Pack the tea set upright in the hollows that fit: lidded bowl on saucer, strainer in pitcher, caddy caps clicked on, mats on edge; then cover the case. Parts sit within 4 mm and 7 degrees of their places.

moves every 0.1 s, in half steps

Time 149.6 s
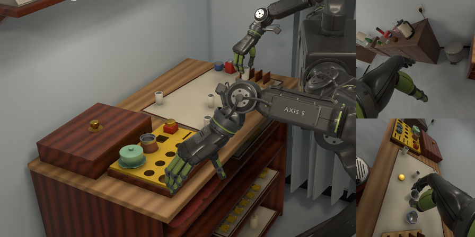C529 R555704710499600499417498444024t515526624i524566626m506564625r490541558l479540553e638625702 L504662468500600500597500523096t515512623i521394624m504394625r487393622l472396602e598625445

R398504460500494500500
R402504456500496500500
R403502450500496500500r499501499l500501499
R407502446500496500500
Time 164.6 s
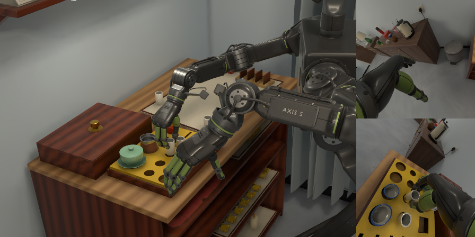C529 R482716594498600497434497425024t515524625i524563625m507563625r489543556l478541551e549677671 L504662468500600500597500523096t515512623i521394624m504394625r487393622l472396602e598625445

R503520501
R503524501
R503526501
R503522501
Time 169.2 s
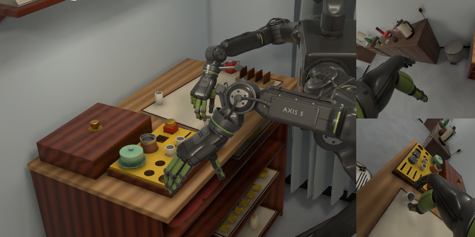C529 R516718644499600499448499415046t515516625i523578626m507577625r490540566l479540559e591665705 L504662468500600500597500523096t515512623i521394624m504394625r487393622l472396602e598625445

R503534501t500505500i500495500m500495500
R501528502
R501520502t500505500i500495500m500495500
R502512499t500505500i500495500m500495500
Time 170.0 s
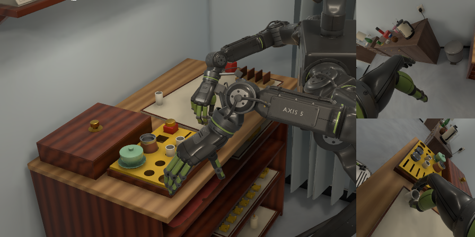C529 R516724644499600499448499415027t515525625i524567626m507566626r490540566l479540559e591667704 L504662468500600500597500523096t515512623i521394624m504394625r487393622l472396602e598625445

Rt500505498i500498499m500499499
Rt501511497i499496498m499497498r500501498l500500499
Rt501517495i499494498m499495497r500500497l500500497
R501498502t501516496i499493498r500500497
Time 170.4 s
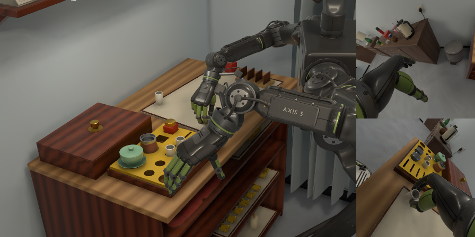C529 R516724644499600499448499415025t515527624i524567625m506566625r490540564l478540557e591667704 L504662468500600500597500523096t515512623i521394624m504394625r487393622l472396602e598625445

R500482500i499492498m500494498r500500497l501501498
R499460498t502514497r500500497l501501498e496478506
R491438486r500500497l501501498e484476503
R480426471r500500497l500500498e467484496
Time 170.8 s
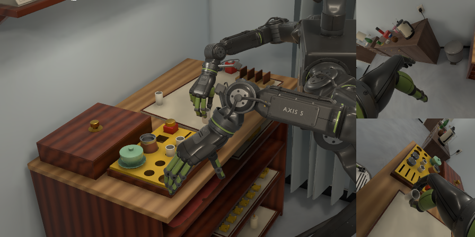C529 R515713642499600499448499415024t515527624i524567625m506566625r490540560l479541555e590664705 L504662468500600500597500523096t515512623i521394624m504394625r487393622l472396602e598625445

R465438446497502499500
R451462428499504498500r500501497l500500498
R443482417500504500500
R442496414500504500500
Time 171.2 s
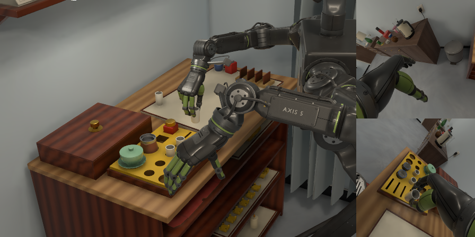C529 R504705626499600499446499416024t515527624i524567625m506566625r490541557l478541552e574667698 L504662468500600500597500523096t515512623i521394624m504394625r487393622l472396602e598625445

R444502413500504500500r500501499l500501498
R444502413
R444500413499504503500
R444500413r500501499e426498429
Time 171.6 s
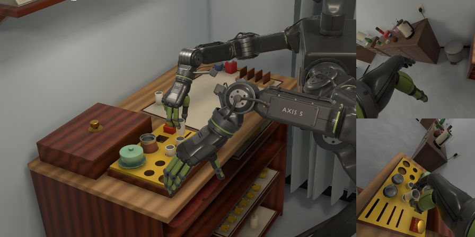C529 R491705606500600499443499418024t515527624i524567625m506566625r490542557l478542551e556671683 L503662468500600500597500523096t515512623i521394624m504394625r487393622l472396602e598625445

R444502413501504502500e431494426
R445502415e438492421
R449504420498504501500
R454510431
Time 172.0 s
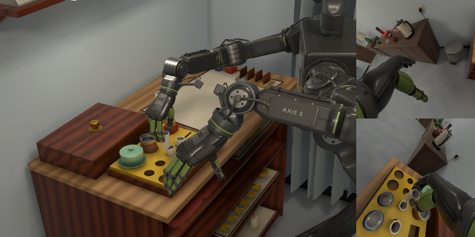C529 R478706587500600499441499419024t515527624i524567625m506566625r490542556l478542551e542670666 L503662468500600500597500523096t515512623i521394624m504394625r487393622l472396602e598625445

R467526452499502503500
R482540470
R492540488
R499528498
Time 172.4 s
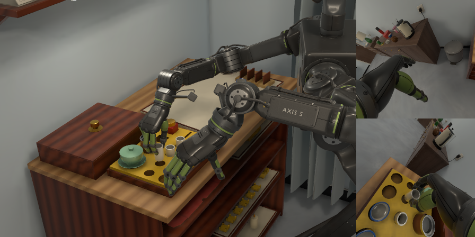C529 R474712581500600499441499419024t515527624i524567625m506566625r490542556l478542551e539672657 L504662468500600500597500523096t515512623i521394624m504394625r487393622l472396602e598625445

R503516501
hold
R501502502
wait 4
R503500503
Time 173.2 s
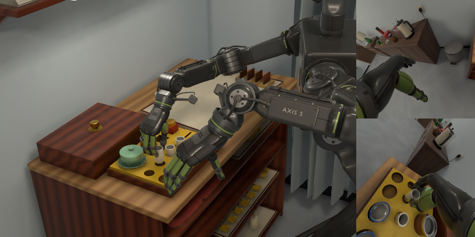C529 R474714581499600498441498419024t515527624i524567625m506566625r490542556l478542551e539673656 L504662468500600500597500523096t515512623i521394624m504394625r487393622l472396602e598625445

hold
hold
R503500501
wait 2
R504508505499502503500
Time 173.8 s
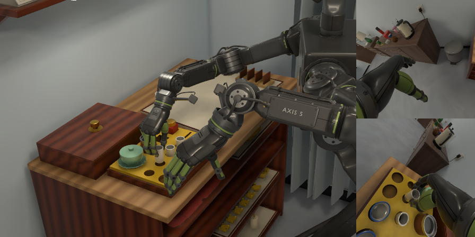C529 R474714581499600498441498419024t515527624i524567625m506566625r490542556l478542551e540673657 L504662468500600500597500523096t515512623i521394624m504394625r487393622l472396602e598625445

R504514507
R506516504499500503500
R503516503
R503522501
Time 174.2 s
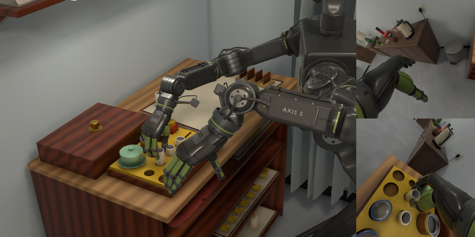C529 R475717582497600497440496420024t515527624i524567625m506566625r490542556l478542551e541675658 L504662468500600500597500523096t515512623i521394624m504394625r487393622l472396602e598625445

R503526501
R503524501
R503522501
R503514501
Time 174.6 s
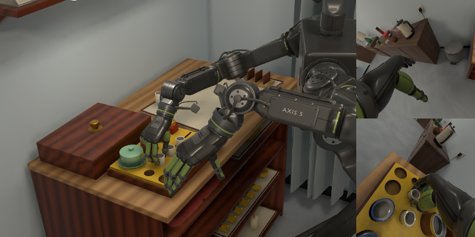C529 R475723582498600498440497420024t515527624i524567625m506566625r490542556l478542551e542678657 L504662468500600500597500523096t515512623i521394624m504394625r487393622l472396602e598625445

hold
hold
Rt500511498i499494499m500496499
Rt500504500i500498500m500499500
Rt500499500i500501500m500501500
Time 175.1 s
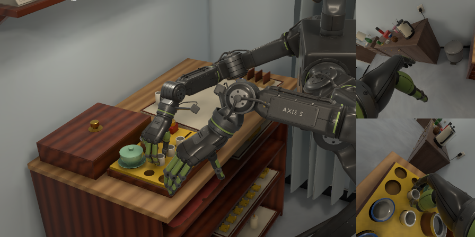C529 R475723582497600498440496420026t515526625i524568626m506567625r490542556l478542551e542678657 L504662468500600500597500523096t515512623i521394624m504394625r487393622l472396602e598625445

Rt500497500i500503500m500503500
Rt500495500i500505500m500505500
Rt501493500i500507500m500508500r500500503l500499504
Ri500504500m500505500r500499504l500499503
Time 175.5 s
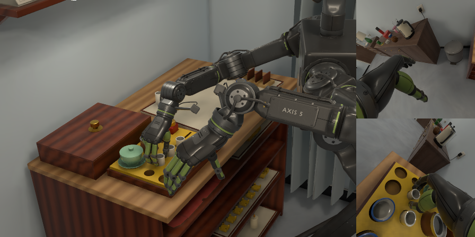C529 R475723582498600498440497420039t515520625i524574626m506574625r490542558l478541553e542678657 L504662468500600500597500523096t515512623i521394624m504394625r487393622l472396602e598625445

Rt500497500r500498507l501498505
Rr500500504l500500503
Rr500500503l500501503
R501498502t500501500r500500502l500500502
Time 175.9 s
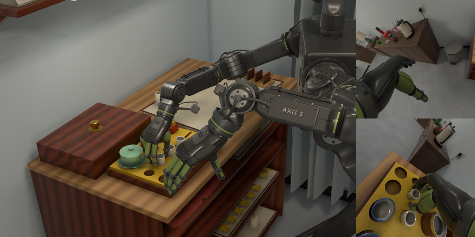C529 R475723582497600498440497420041t515518625i524575626m506575625r490541563l478541556e542678657 L504662468500600500597500523096t515512623i521394624m504394625r487393622l472396602e598625445

R501480502
R502460506500502500500t500498500i500503500m500503500r500500502
R503446528500506500500r500500502l500500501
R501442554500512500500r500499501
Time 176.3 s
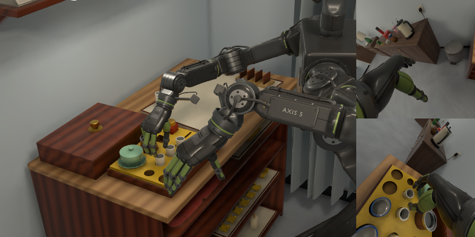C529 R475715584497600498439497421044t515517625i524577626m506577625r490541565l478540558e542675660 L503662468500600500597500523096t515512623i521394624m504394625r487393622l472396602e598625445

R498462583500518500500e514472556
R495488601500522500500l501499501
R496498609499524498500
R496500609499524498500
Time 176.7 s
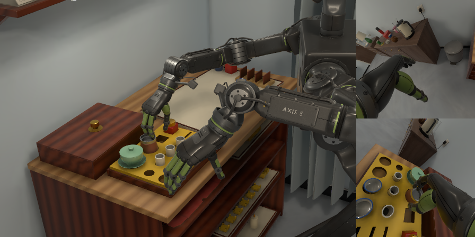C529 R473710608498600498425497434046t515517625i524578626m506578625r490540566l479539559e548672673 L504662468500600500597500523096t515512623i521394624m504394625r487393622l472396602e598625445

R496502609502524499500
R498502608502526499500
R498502610500526500500
R496500609500524500500e535482543
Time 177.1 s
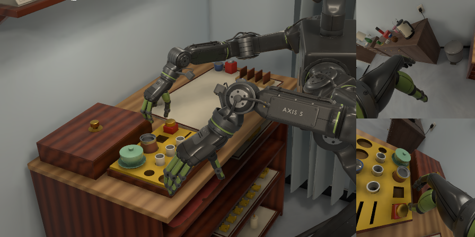C529 R472710632497600499414497449046t515517625i524578626m506578625r490540566l479539559e557671684 L504662468500600500597500523096t515512623i521394624m504394625r487393622l472396602e598625445

R496502609502524499500
R496502609502524499500
R496502609500524500500
R496502611500526500500
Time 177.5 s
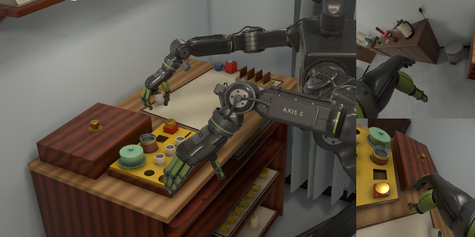C529 R470710656498600500406498466046t515517625i524578626m506578625r490540566l479539559e564668691 L504662468500600500597500523096t515512623i521394624m504394625r487393622l472396602e598625445

R498502610500526500500
R498500608500524500500
R497502606500524500500
R497500606500524500500e508482512
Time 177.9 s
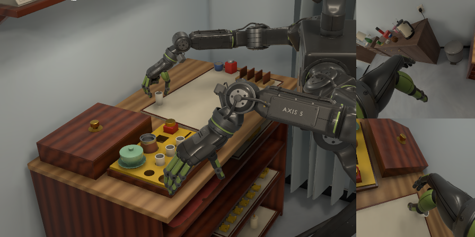C529 R469710680498600500401498485046t515517625i524578626m506578625r490540566l479539559e568666695 L504662468500600500597500523096t515512623i521394624m504394625r487393622l472396602e598625445

R498502602502524499500e503480510
R497502594502522499500
R498508577500518500500
R498512558500514500500
